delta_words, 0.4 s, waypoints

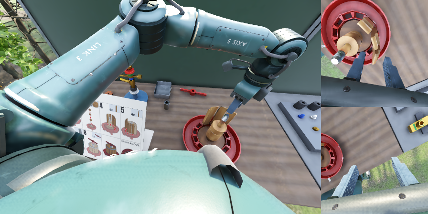R 478 224 65, 10 96 25, 93 0 -37, 66. L 266 324 268, 0 100 1, 78 -1 62, 36. Base. Head 22 50. Camera 536, 0 77 64, 100 0 0

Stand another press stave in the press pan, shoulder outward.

R right 0 L left 135 up 30 away 66 ccw 25 B500500500 E500500
